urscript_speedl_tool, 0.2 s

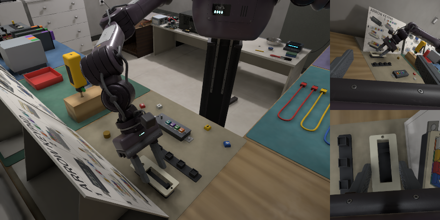R -28 461 359, 38 85 -36, -68 -1 -73, 49. L 424 229 388, -98 7 -20, -21 -39 90, 110. Camera 501, 0 60 80, 100 0 0

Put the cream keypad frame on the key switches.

speedl(in_tool([-0.008, -0.113, -0.109, 0.00, 0.00, 0.00]), a=5) # right
rq_move(171) # right
speedl(in_tool([0.000, -0.002, -0.001, 0.00, 0.00, 0.00]), a=5) # left
rq_move(0) # left
